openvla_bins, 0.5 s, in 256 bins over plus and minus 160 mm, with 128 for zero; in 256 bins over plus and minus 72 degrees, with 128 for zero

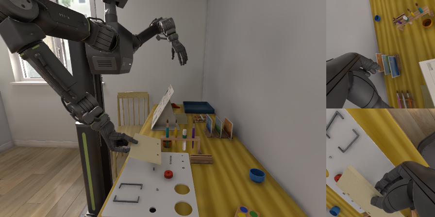R -95 118 530, 98 17 8, -18 96 22, 2, tips 13 32 105, 19 47 105, 5 46 105, -8 36 47, -19 35 43. L 85 -288 973, 9 73 67, -52 -54 66, 81, tips 13 10 103, 18 -89 104, 3 -90 105, -11 -90 102, -24 -88 86. Base. Camera 406, 0 -97 -25

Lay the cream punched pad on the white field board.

126 134 129 129 131 130 1 128 127 129 128 128 128 128 128 128 128 128 128 128 128 128 128 128 128 128 128 128 255 128 128 128 128 128 128 128 128 128 128 128 128 128 128 128 128 128 128
